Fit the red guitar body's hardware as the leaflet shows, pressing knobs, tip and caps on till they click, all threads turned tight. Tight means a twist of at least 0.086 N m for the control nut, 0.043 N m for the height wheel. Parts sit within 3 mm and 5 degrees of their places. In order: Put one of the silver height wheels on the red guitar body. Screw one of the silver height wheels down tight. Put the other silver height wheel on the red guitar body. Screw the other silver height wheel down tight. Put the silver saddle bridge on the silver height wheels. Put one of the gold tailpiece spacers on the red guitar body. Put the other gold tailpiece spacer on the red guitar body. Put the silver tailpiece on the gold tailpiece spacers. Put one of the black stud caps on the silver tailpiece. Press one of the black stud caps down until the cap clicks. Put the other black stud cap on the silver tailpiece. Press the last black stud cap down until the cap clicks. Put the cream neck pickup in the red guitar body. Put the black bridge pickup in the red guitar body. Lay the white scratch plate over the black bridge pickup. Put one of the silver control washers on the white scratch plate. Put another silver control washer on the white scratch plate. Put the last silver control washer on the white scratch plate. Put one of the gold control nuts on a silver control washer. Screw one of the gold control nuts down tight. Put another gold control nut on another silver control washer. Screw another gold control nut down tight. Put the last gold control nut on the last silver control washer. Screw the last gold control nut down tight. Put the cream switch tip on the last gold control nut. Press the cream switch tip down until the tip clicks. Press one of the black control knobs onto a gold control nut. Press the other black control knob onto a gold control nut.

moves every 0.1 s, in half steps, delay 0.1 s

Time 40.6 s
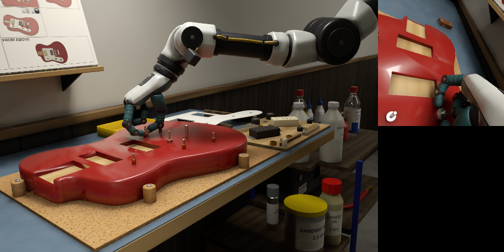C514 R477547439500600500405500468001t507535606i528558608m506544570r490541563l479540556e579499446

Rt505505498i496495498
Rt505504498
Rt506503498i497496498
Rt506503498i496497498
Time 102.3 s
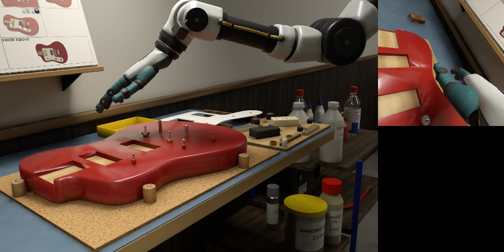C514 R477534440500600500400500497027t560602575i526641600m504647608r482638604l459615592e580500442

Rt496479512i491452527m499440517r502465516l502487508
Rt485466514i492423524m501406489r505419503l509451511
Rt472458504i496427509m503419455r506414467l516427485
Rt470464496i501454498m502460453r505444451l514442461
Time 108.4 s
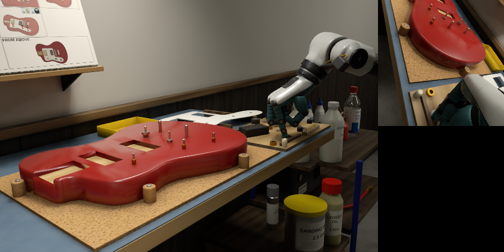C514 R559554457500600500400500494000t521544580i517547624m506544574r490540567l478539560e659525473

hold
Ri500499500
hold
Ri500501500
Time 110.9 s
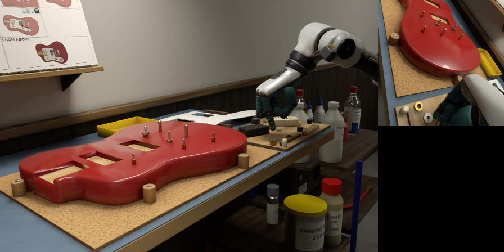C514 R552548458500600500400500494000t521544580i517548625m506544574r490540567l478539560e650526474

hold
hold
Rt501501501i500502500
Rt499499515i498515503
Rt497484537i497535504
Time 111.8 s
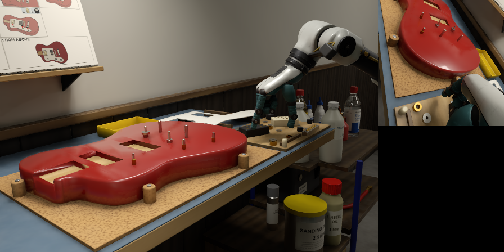C514 R552547458500600500400500494057t516500625i515600626m506544574r490540567l478539560e650526474

Rt499492498
hold
Rt500509501i500494501
R498496498500498500500t500512501i500488501
R497496496500496500500t500513500i500489500
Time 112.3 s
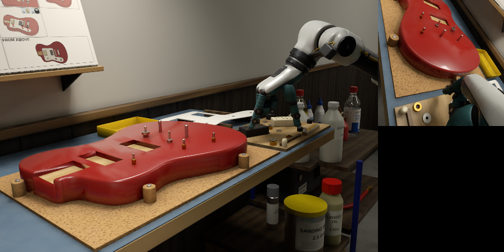C514 R552547458500600500400500494059t515496624i515596627m506544574r490540566l478539560e650526475

R497496496500494500500t500510496i500494498
R497498496500494500500t500511490i500492488
R497500496500494500500t501512483i501488482
R499502496500492500500t501510486i501490485
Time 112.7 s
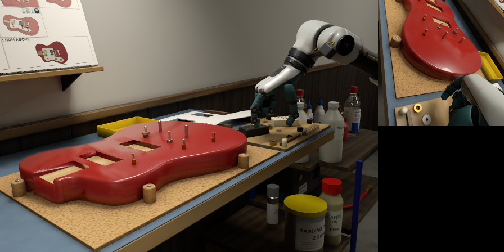C514 R552547457500600500401500490036t516512615i516581615m506544574r490540566l478539560e649525476

R498504498500490500500t501512492i501490493
R498506498500490500500t500510498i501490499
R498506498500490500500t500502499i500498499
R500506496500488500500t500505498i501495497m500500498r500501498l501501498
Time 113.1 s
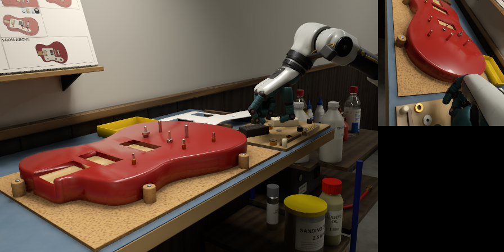C514 R551549457500600500401500483019t517523607i517570608m506544574r490540566l478539560e649524480

R500506498500488500500t500500499i500497500m501500500r500500499l501500500
R500506498500490500500t500501500m500500501
R500504498500490500500i500500501m500500501r500500501l500500501
R499504496500490500500t501507499i501494498m500500498r500500499l500501498
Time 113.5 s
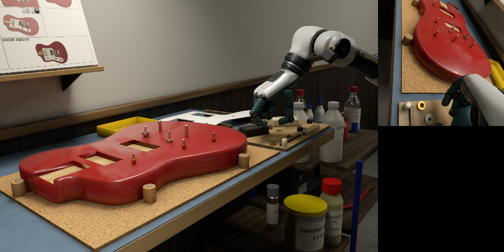C514 R552550457500600500403500475017t517524606i517568608m506544574r490540566l479539560e649523484

R499504496500488500500t501502500i500499500m500500501r500500501l500501500
R498506498500488500500t501504499i501495499m500500499r500500499l500500499
R500506498500490500500t500498501i500503501m500500501r500500501l500499501
R500506498500490500500
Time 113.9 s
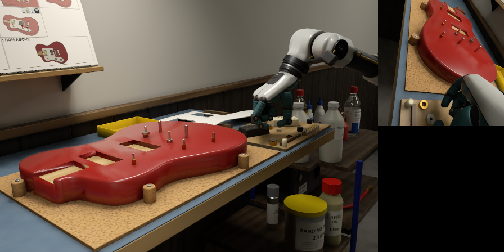C514 R551552457500600500405500467011t518528605i518564607m506543573r490540566l479539559e649521487

R500504498500490500500i499503501l500500501
R500504498500492500500
R498502498500494500500
R499500496500494500500
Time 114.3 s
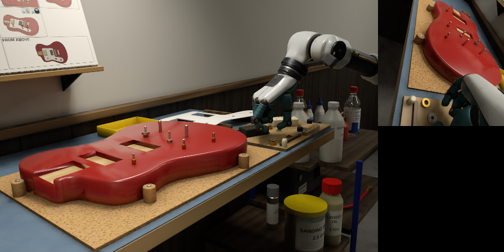C514 R551553457500600500408500462014t517526606i517568608m506543574r490540566l478539560e648520489

hold
R500498498
hold
hold
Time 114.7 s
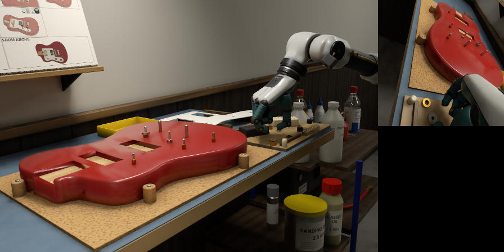C514 R551553457500600500408500460014t517526606i517568608m506543574r490540566l478539560e648520490

hold
R500500496
R500502496
R500504498
R500506498
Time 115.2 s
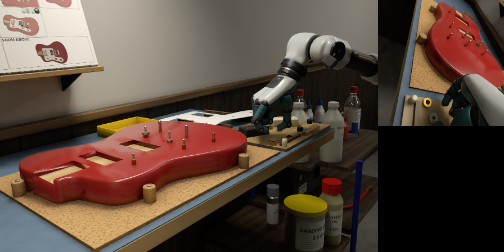C514 R551554457500600500408500460014t517526606i517568608m506543574r490540566l478539560e648520489

R500508498
R500508498
R498508498
R498508498
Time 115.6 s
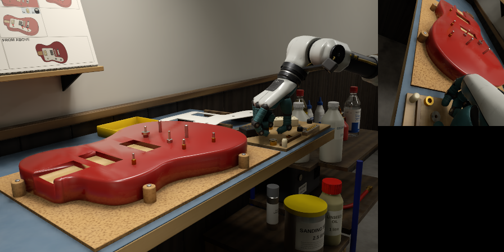C514 R552556457500600500408500460014t517526606i517568608m506543574r490540566l478539560e649521488

R498508498
R500508498
R500510498
R500510498
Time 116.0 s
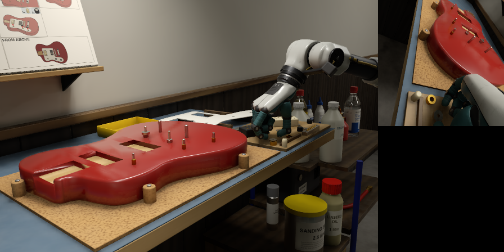C514 R551558457500600500408500460014t517526606i517568608m506543574r490540566l478539560e649521487

R500508498
R500508498
R500508498
R500498498
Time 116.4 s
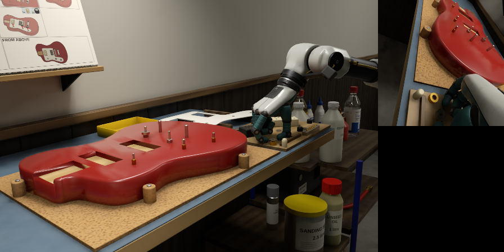C514 R551560457499600500408499460014t517526606i517567607m506543574r490540566l478539560e650521486

hold
hold
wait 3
R500496498
R500494496
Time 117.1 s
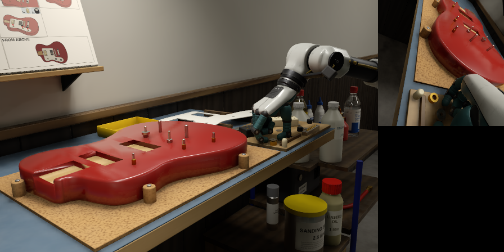C514 R552559457500600500408500460015t517526606i517568608m506543574r490540566l478539560e650521486

hold
R498496498
hold
hold
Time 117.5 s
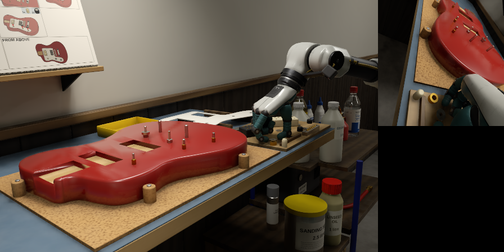C514 R551559457500600500408500460015t517526606i517568608m506543574r490540566l478539560e650521486

hold
Rt500505500i500495500
hold
Ri500495500
Rt500502500i500495500
Ri500495500
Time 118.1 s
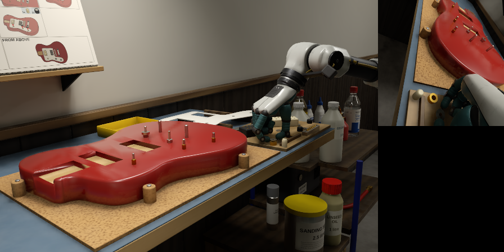C514 R551559457500600500408500460007t517531606i518563608m506543574r490540566l478539560e650521486

Rt501502500i501495500
Rt500501500i500499499
Rt501501499i501498498r500500499l500500499
Rt501504498i501495497m500500497r500500497l501500497
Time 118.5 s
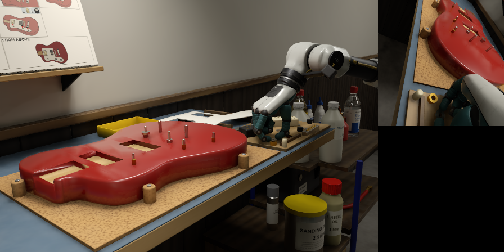C514 R551559457500600500408500460005t517531607i518560608m506543574r490540566l478539560e650521487

Rt501505497i501494497
Rm500500497r500500497l501501497
Rm500500497r500500497l501500497
Rm500500497r500500497l500500498
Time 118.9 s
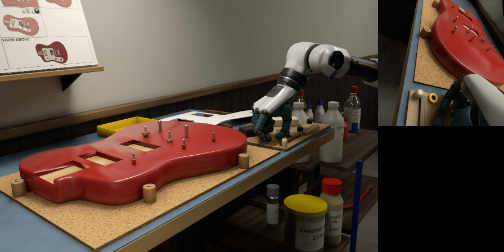C514 R551559457500600500408500460005t518532607i518559608m506544571r490540563l479540556e650521487

Rm500500497r500500497l500500498
hold
Rm500500497r500501497l500501498
R499490496
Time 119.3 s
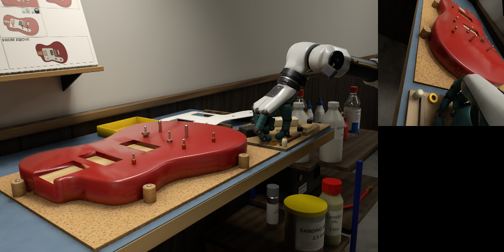C514 R552559457500600500408500460005t518532607i518559608m506544567r490540559l479540553e650521487

R499480496m500500497l500501498
R498462498m500501498r499501498
R498450498
R497446496502502498500
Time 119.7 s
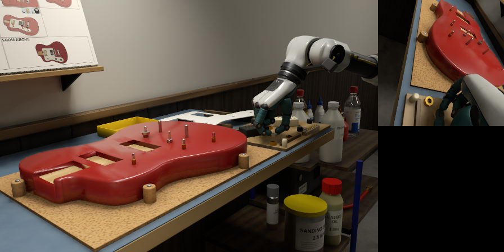C514 R551553457500600500408500460005t518532607i518559608m506544564r490541557l478541552e648520490

R493448493m500501499r500502499l500501499
R487452490500502500500
R481456488
R476460485
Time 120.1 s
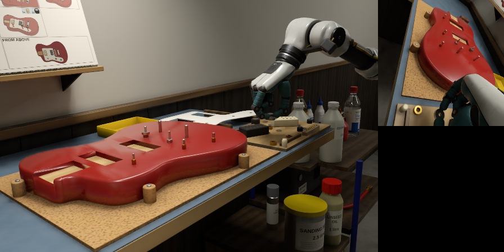C514 R549543456500600500408500462005t518532607i518559608m506545563r490543556l478542551e642519491

R470464482500502498500
R464468480
R459472477500502500500
R455476474
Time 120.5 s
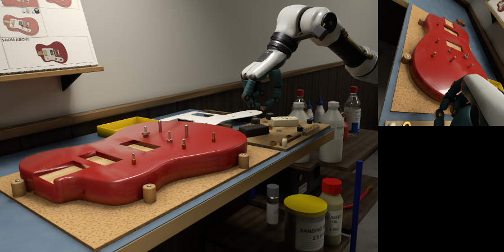C514 R542537452500600500407500463005t518532607i518559608m506545563r490543556l478542551e632523482

R451478472500502500500
R445482469502502500500
R440486466502502500500
R434490464
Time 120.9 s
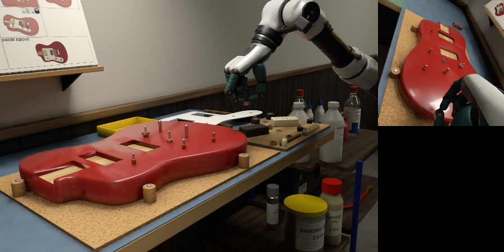C514 R531533447501600500407501464005t518532607i518559608m506545563r490543556l478542551e620525466

R428492461500502500500
R421494458500504502500
R411496453500504502500
R407500450502504502500
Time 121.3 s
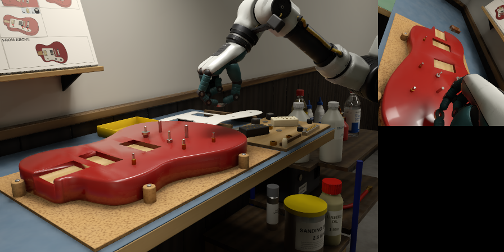C514 R514533439501600500406501466005t518532607i518559608m506545563r490543556l478542551e606521452

R407504450502504502500
R419508456
R432510463500504502500
R449512474
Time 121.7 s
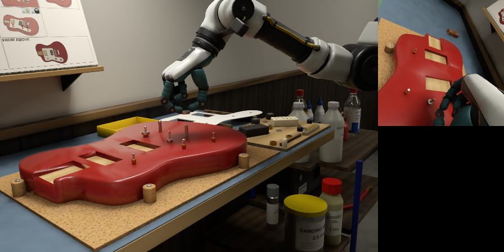C514 R496535430501600501405501468005t518532607i518559608m506545563r490543556l478542551e593512442

R464514480
R479516487
R491514495
R498508498
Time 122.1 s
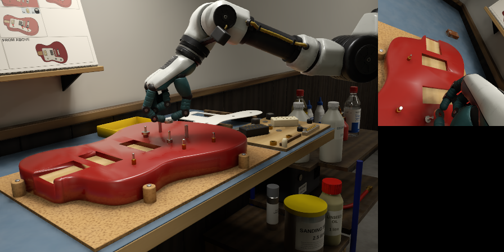C514 R490539427501600500405501468005t518532607i518559608m506545563r490543556l478542551e590509439

hold
hold
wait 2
R504496500
R506494501
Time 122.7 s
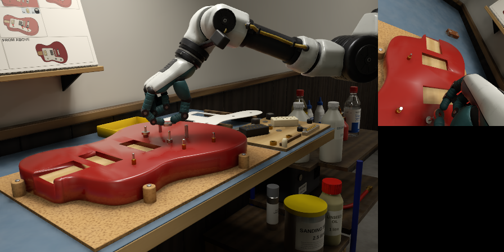C514 R490539427500600500405500468005t518532607i518559608m506545563r490543556l478542551e590509439

Rt500505496i501495498
R504496499
hold
hold
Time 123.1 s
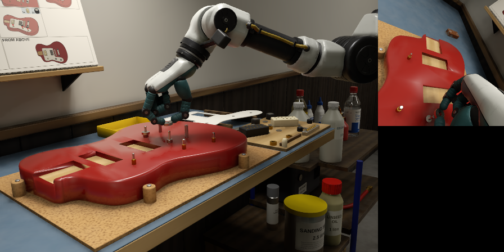C514 R491539427500600500405500468005t517533606i518560609m506545563r490543556l478542551e590509439

hold
R502500498499500506500
R504502499499500512500
R506504499498500516500t500503498i501493496
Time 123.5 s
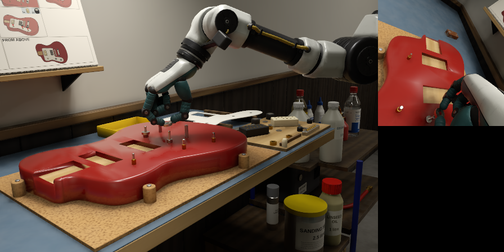C514 R491540427496600500405497468004t517534605i518561609m506545563r490543556l478542551e592511440

R506504499498500516500
R504506499
R502506498
R502508498
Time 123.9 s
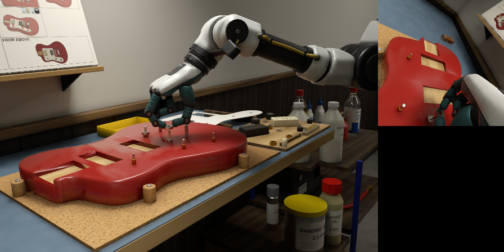C514 R491541427490599499406490469005t517533605i518561609m506545563r490543556l478542551e595514440

R502508498
R502508498
R502508498
R502510498
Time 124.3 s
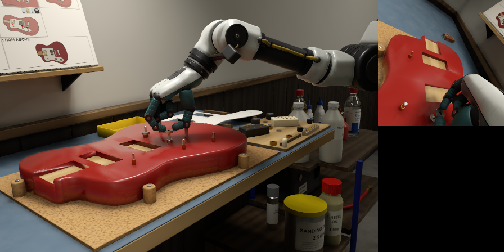C514 R491544427490599499406490469005t517533606i518560609m506545563r490543556l478542551e596514440

R502508498
R502508498
R502508498
hold
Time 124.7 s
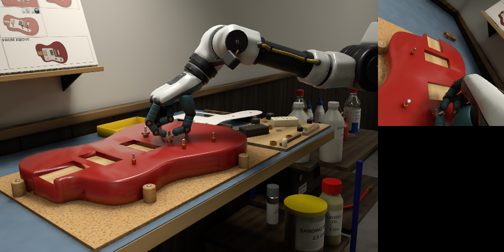C514 R491546427489599499406490469005t517533606i518560608m506545563r490543556l478542551e596514440

R502496498
hold
hold
hold
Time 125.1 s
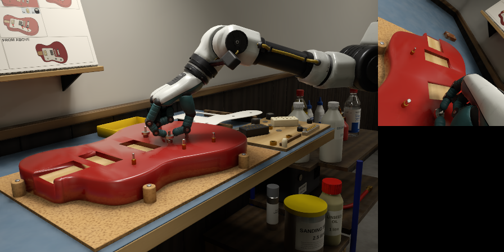C514 R491546427490599499406490469005t517533606i518560609m506545563r490543556l478542551e596514440

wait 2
Rt500501499i501496498
Rt500501500i500499500
Rt500498500i500502500
Rt500496500i500504500
Rt500495501i499506500m500500501
R502496498t500497500m500499505r500499502l500499501
Rt500498500m500500506r500498506l501498505
Ri500500499m500500506r500498504l500498504
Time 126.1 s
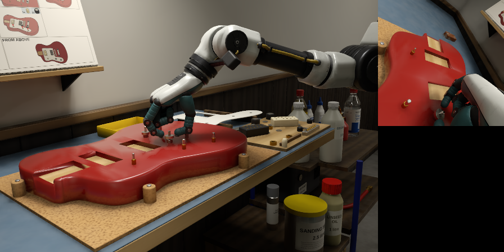C514 R491546427490599499406490469012t517528606i517566609m506545566r490542557l478541551e596514440

R502498498500500498500i500500499m500500505r500497504l501499506
R500500498501500492500m500499504r500499505
R498502498501500488500m500499504l501499504
R498502498502500486500r500501503l500500502
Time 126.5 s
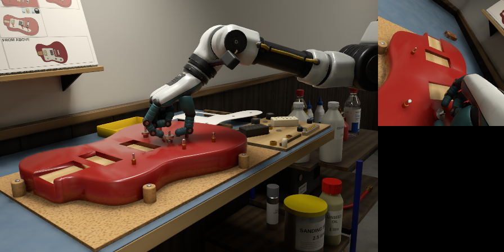C514 R491546427493600499405493468013t517528606i517566608m506544572r490540564l479540558e594513440

R500500498501500488500l500500501
Rr500500501
hold
hold
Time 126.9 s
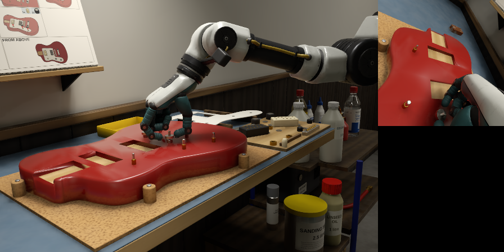C514 R491547427500600500405500468012t517528606i517566608m506544574r490540566l479539559e592511440

Rt500505500i500495500
hold
Ri500495500
Rt500497500i501495500
Ri501495500
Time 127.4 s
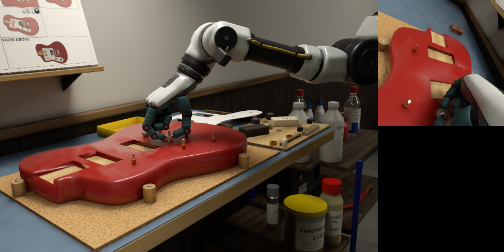C514 R491547427500600500405500468006t517531606i518561608m506544574r490540566l479539559e592511440

Rt500498500i500499500
Rt500502499i500498498m500500499r500500499
Rt501505498i501497497m500500497r500500497l500500497
Rl501500497
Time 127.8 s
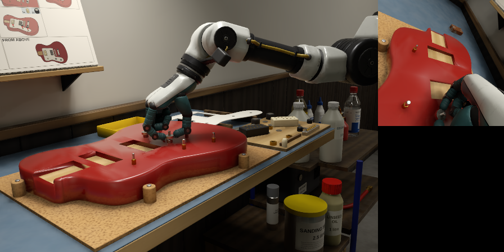C514 R491547427500600500405500468007t517530606i518559607m506544574r490540565l479539559e592511440

Rt501504499i501496498m500500497r500500497
Rt500503499m500500497r500500497l501501498
Ri500495498m500500497l501500498
Rm500500497r500500497l500500498
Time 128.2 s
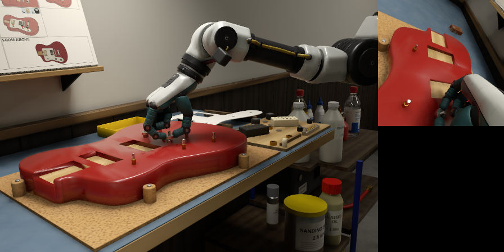C514 R491547427500600500405500468005t518532606i519560608m507544570r490540561l479540556e592511440

Rm500500497r500500497l500500498
hold
Rm500500497r500501498l500501498
hold
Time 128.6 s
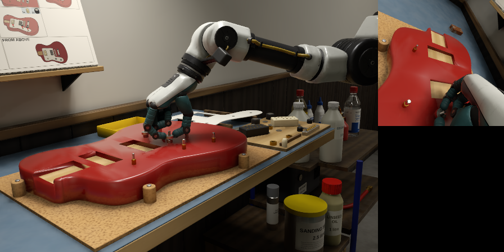C514 R491547427500600500405500468005t518532606i518560608m507544566r491540558l479540553e592511440

hold
Rm500501498r499501499l500501499
hold
hold
Rr500501499
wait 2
Rt501503499i501498499m500500501r500499501l500500501
Rt500498500i500504500m500500502r500499502l500500502
Ri501505500m500500503r500499503l500499502
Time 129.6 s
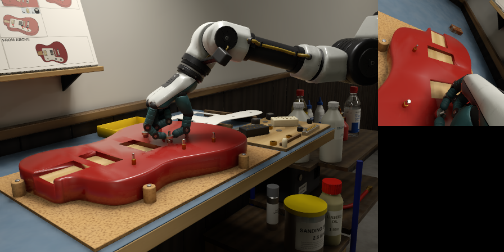C514 R491547427500600500405500468005t518532606i518560608m507545563r490541557l478542552e592511440

Rt496498500i504503500l501499502
Rt492500500i508500500m500500502r500500502
Rt489502500i509497500m500500502r500500502l501500502
Rt491503500i506496500
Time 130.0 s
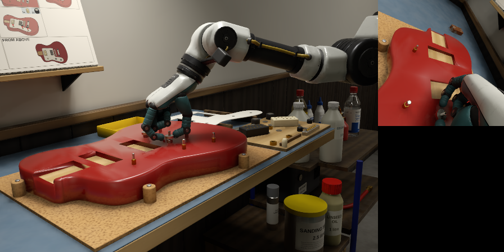C514 R491547427500600500405500468009t512530606i525563608m507545566r490541560l479541554e592511440

Rt497505499i502494499m500500502l500500501
Rt502506499i498493499r500500501
Rt505508498i496492498l500500501
R502498498500500500500t505506499i496495498
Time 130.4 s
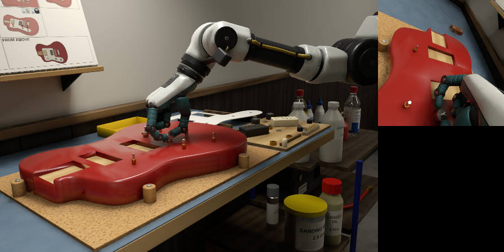C514 R491547427500600500405500469000t508535606i527556607m507545568r490541561l478541556e592511440

Rt505504499r500500501
Ri496497498
Rt506503498m500500501
R502498498t507504498i496497498
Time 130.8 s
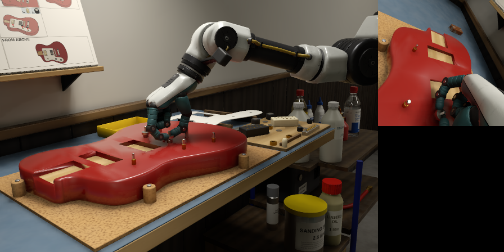C514 R491547427500600500405500469001t510535607i525557608m507545569r490541562l478541556e592511440

Rt507504497i496497497
Rt507504497i496496497
Rt506505497
hold
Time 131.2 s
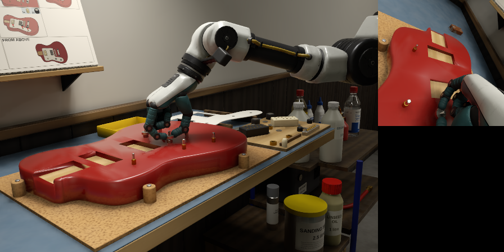C514 R491547427500600500405500469003t516534606i520559608m507545569r490541563l478541556e592511440

Rt502498500i499501500
Rt502497500i499504500
Rt502497500i499505500
Rt498498500i501503500
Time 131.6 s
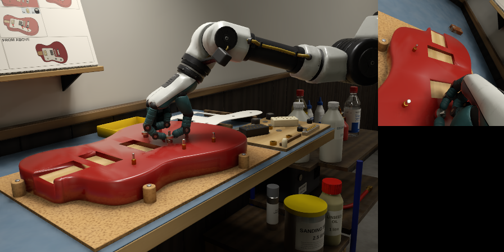C514 R491547427500600500405500469007t518531606i518562608m507545569r490541563l478541556e592511440

Rt493500500i506500500
Rt489502500i510497500
Rt489503500i509496500
Rt494504499i504495499
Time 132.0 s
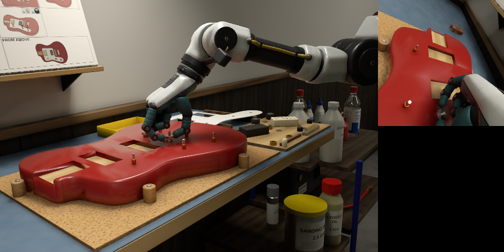C514 R491547427500600500405500469008t510531606i526562608m507545569r490541563l478541556e592511440

Rt499505499i499494498
Rt503507498i496492497
Rt505506499i496494498
Rt505505499
